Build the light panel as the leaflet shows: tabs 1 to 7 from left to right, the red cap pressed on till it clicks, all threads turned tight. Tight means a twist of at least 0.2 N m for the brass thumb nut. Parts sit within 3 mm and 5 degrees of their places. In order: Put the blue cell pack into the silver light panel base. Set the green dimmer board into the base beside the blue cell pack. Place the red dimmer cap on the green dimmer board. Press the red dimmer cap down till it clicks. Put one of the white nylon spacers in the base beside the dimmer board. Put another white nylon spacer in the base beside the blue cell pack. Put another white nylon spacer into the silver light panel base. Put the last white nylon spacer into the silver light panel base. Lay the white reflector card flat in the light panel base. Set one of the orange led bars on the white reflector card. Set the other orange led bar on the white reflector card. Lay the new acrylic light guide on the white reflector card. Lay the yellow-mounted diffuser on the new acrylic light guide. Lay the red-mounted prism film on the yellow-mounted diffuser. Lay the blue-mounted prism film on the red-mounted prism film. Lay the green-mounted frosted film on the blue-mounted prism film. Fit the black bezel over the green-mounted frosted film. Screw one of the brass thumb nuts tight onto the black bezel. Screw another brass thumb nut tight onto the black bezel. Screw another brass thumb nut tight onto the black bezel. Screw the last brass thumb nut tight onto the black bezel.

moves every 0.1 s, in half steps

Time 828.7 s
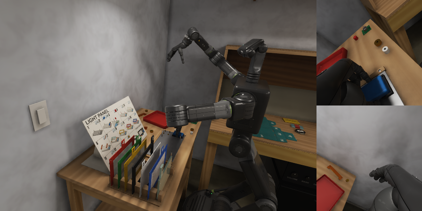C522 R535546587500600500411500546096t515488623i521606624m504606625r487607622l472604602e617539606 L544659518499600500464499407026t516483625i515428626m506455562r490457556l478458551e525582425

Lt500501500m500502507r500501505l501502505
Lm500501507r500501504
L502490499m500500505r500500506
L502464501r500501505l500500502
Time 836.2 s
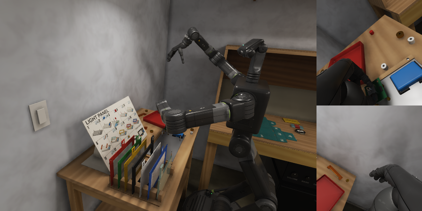C522 R535546587500600500411500546096t515488623i521606624m504606625r487607622l472604602e618539606 L525652525501600500463500407006t515469624i515439626m507455563r490457556l478458550e525591428

hold
hold
L504498501
hold
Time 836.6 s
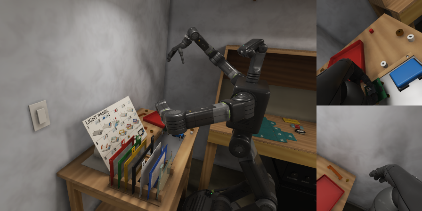C522 R535546588500600500411500546096t515488623i521606624m504606625r487607622l472604602e618539606 L524653524501600500463500407006t515469624i515439626m507455563r490457556l478458550e525592428

hold
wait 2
L504498501
hold
hold
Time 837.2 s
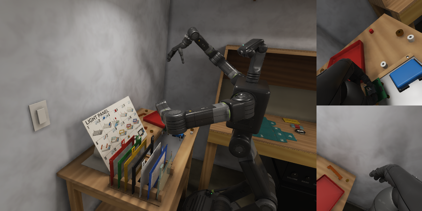C522 R535546587500600500411500546096t515488623i521606624m504606625r487607622l472604602e618539606 L524653525501600500463500407006t515469624i515439626m507455563r490457556l478458550e525592428

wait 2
L502502501502498501500
L502506499504498499500
L502510499506498500500
L501510498506498500500
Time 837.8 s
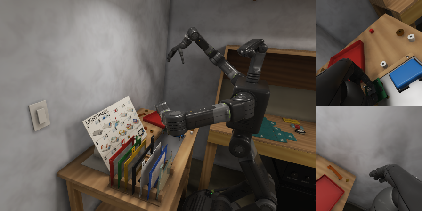C522 R535546588500600500411500546096t515488623i521606624m504606625r487607622l472604602e618539606 L524654525501600502464502407006t515469624i515439626m507455563r490457556l478458550e526593427

L501510498
L501510498
L502510499
L502510501e499500502
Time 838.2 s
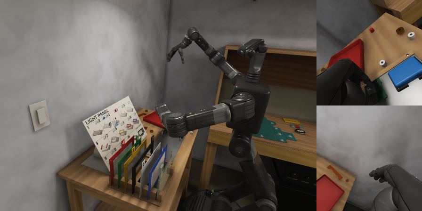C522 R535546587500600500411500546096t515488623i521606624m504606625r487607622l472604602e618539606 L524656525501600504465504406006t515469624i515439626m507455563r490457556l478458550e526594427

L502510501e499500502
L502508501e499502502
Le500502500
L502502499
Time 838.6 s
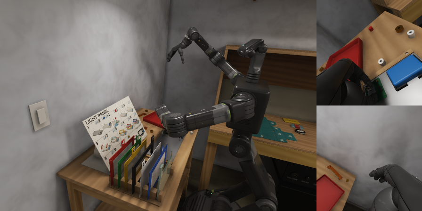C522 R535546587500600500411500546096t515488623i521606624m504606625r487607622l472604602e617539606 L524658525501600504465504406006t515469624i515439626m507455563r490457556l478458550e526595427

L502498499
hold
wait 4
Lt502488497i502512496
Lt501496499i501504499
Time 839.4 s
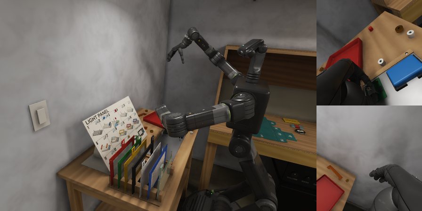C522 R535546587500600500411500546096t515488623i521606624m504606625r487607622l472604602e617539606 L524658525501600504465504406007t515469624i515439626m507455563r490457556l478458550e526594427

Lt500501500i500499500
Lt500501500i500499500
Lt500502500i500498500
Lt500502500i500498500
Lt500506500i500493500m500500502r500501501l500501501
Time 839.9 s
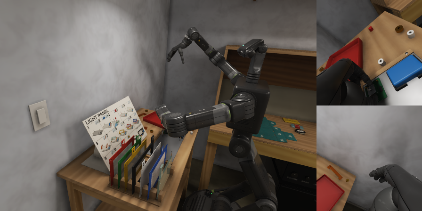C522 R535546587500600500411500546096t515488623i521606624m504606625r487607622l472604602e617539606 L524658525501600504465504406011t515471624i516436626m507455563r490457556l478458550e526594427

Lt500508500m500501505r500501502l501503503
Lt500508500m500501504r500502506l500501504
Lt500506500i500499499m500500506r500501504l501502504
L502494501t500499500m500500506l501501505
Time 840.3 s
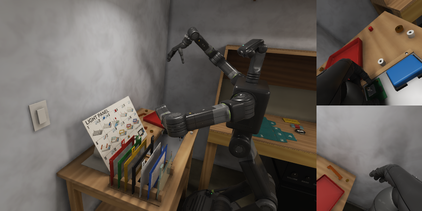C522 R535546587500600500411500546096t515488623i521606624m504606625r487607622l472604602e617539606 L524658525501600504465504406021t515480624i516430625m507456570r490459561l478461555e526594427

L502468501t500497500r500502503
L505440504502498501500t500498500i500501500m499500503r500501505l500500504
L522428525500492500500t500495499i500505499m499500500r500500503l500499501
L542438551500486500500t500499500i500501500m500500501r500499503l500500501
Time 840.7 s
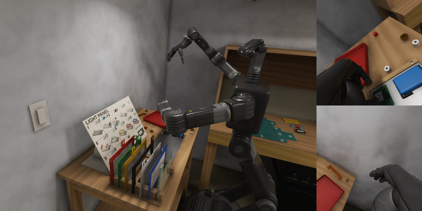C522 R535546587500600500411500546096t515488623i521606624m504606625r487607622l472604602e617539606 L527648527501600504468504405016t515475624i516433625m506456573r490460565l479461559e525591427

L563466580498480499500i500498500m500500501
L572490593498478499500i499497501l500500501e487484586
L577504598498476499500t500501500
L577506598498474499500
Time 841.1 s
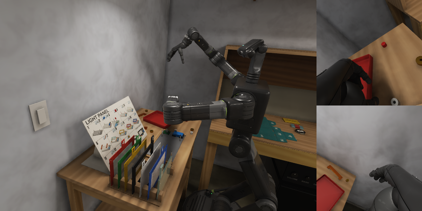C522 R535546588500600500411500546096t515488623i521606624m504606625r487607622l472604602e617539606 L540647545501600503482503402018t515476624i515430626m506456574r490459566l479461560e523587442

L579506597498474499500
L579506597500474500500
L577506596500474500500
L576506594500474500500e534518615
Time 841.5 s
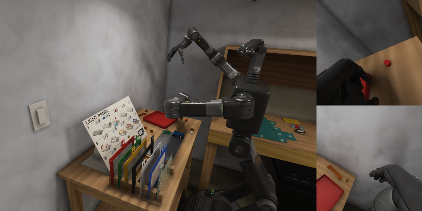C522 R535546588500600500411500546096t515488623i521606624m504606625r487607622l472604602e617539606 L555648564501600501499501400018t515476624i515430626m506456574r490459566l478461560e526590463

L574506593498474499500e543516614
L571510588500474500500e549516607
L555526565500480500500
L534538541499488502500
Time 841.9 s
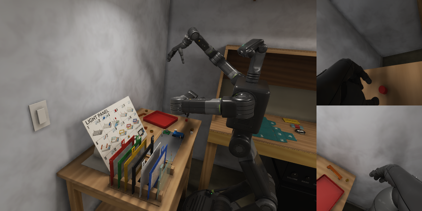C522 R535546588500600500411500546096t515488623i521606624m504606625r487607622l472604602e618539606 L567652580501600500514500401018t515476624i515430626m506456574r490459566l478461560e534594484

L515532514
hold
hold
hold
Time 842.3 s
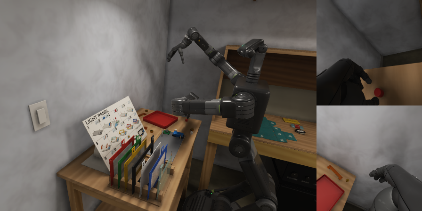C522 R535546588500600500411500546096t515488623i521606624m504606625r487607622l472604602e617539606 L568655581500600500515500401018t515476624i515430626m506456574r490459566l478461560e537596486

hold
hold
hold
hold
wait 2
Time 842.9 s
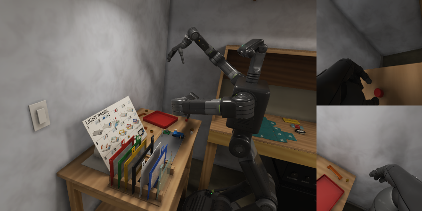C522 R535546588500600500411500546096t515488623i521606624m504606625r487607622l472604602e617539606 L568655581500600500515500401018t515476624i515430626m506456574r490459566l478461560e537597486

L501514496
L501530496
L501536496
L501530498
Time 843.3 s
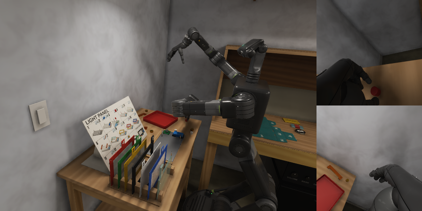C522 R535546588500600500411500546096t515488623i521606624m504606625r487607622l472604602e617539606 L568660581500600500515500401018t515476624i515430626m506456574r490459566l478461560e538599486

L501516498
L501506496
hold
Lt500498501i500504500
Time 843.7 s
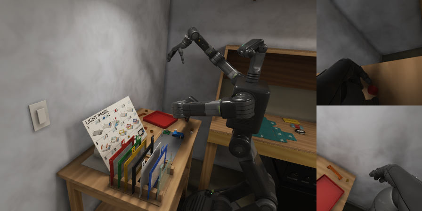C522 R535546588500600500411500546096t515488623i521606624m504606625r487607622l472604602e617539606 L568662581500600500515500401018t515476624i515430626m506456574r490459566l478461560e538601486

Lt500496501i500506500
Lt500496500i500506499
Lt500494500i501507500
Lt500494500
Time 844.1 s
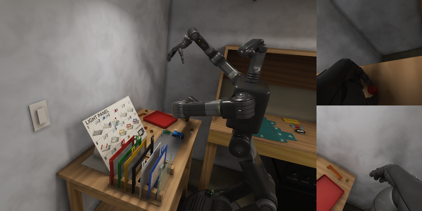C522 R535546588500600500411500546096t515488623i521606624m504606625r487607622l472604602e617539606 L568662581500600500515500401011t515472624i515436625m506456574r490459566l478461560e538601486

Li501505500
Lt500499499i500502499
Lt500494498i500507498m500500499r500500499l500500499
Lt501488496i501512496m500500497r500500497l501500497
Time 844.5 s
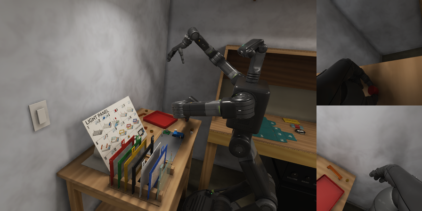C522 R535546588500600500411500546096t515488623i521606624m504606625r487607622l472604602e617539606 L568662581500600500515500401007t515470624i516439625m506456574r490459566l478461560e538601486

Lt501485495i502514495
Lm500500497r500500497l501499497
Lm500500497r500500497l501500498
Lt502486496m500500497l500500498
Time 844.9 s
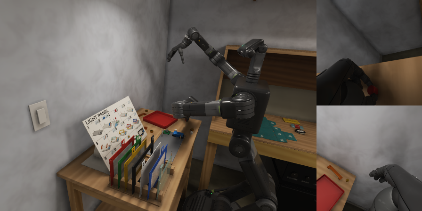C522 R535546588500600500411500546096t515488623i521606624m504606625r487607622l472604602e617539606 L568662581500600500515500401006t515469624i516440625m506456571r490459563l479460556e538601486

Li502513496m500500497r500500497l500500498
hold
Lm500500497r500500497l500499498
L501482496
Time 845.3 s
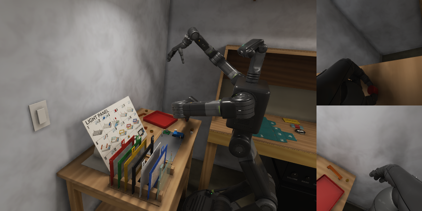C522 R535546588500600500411500546096t515488623i521606624m504606625r487607622l472604602e617539606 L568662581500600500515500401006t515468624i516440625m506456567r491460559l479460553e538601486

L498456493
L484438477502496499500m500500497r499499498l500499498
L462442450501492498500e462466450
L442458424500490500500e454468427
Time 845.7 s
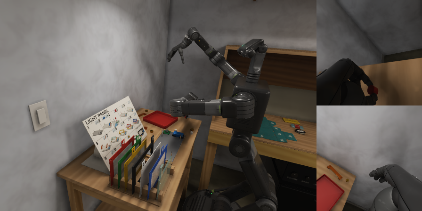C522 R535546588500600500411500546096t515488623i521606624m504606625r487607622l472604602e617539606 L564652575501600501518501402006t515468624i516440625m506456563r490459557l478459551e534596481

L434472409500490500500m500499499r500499499e454474411
L431482404500488500500
L431484406500488500500
L429486405498488499500
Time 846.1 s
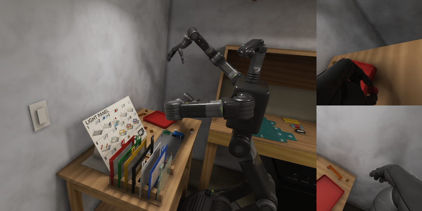C522 R535546588500600500411500546096t515488623i521606624m504606625r487607622l472604602e617539606 L550649557500600501526501403006t515468624i516440625m506455563r490458556l478459551e526593463

L429486405498488499500e481480397
L429486404500488500500e488478395
L429486404500488500500e494476395
L431486404498488499500
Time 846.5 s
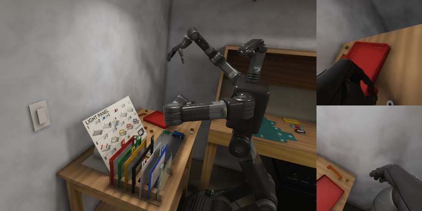C522 R535546588500600500411500546096t515488623i521606624m504606625r487607622l472604602e618539606 L536646539500600501534501406006t515468624i516440625m506455563r490458556l478459551e523589442

L430486408498488499500
L441494421500490500500
L456510442500492500500
L475518464
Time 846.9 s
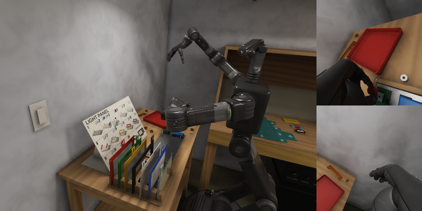C522 R535546587500600500411500546096t515488623i521606624m504606625r487607622l472604602e617539606 L525647525501600501540501408006t515468624i516440625m506455563r490458556l478459551e525587425

hold
hold
hold
hold
